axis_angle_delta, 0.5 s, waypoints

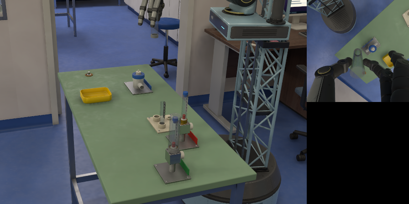R 499 122 321, 0 0 -100, 52 86 0, 28, tips 0 -27 175, 30 96 176, 0 24 178, -30 97 176. Camera 759 2028 791, -12 -90 -43, -99 12 3

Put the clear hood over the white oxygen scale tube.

position: -0.3 13.0 0.3; rotation: 0.01 0.01 1.00 15.7; gripper: 1.3; thumb: 0.0 1.4 -0.5; index: 0.0 0.0 0.0; middle: 0.0 -2.3 -0.9; ring: 0.0 -0.2 0.1
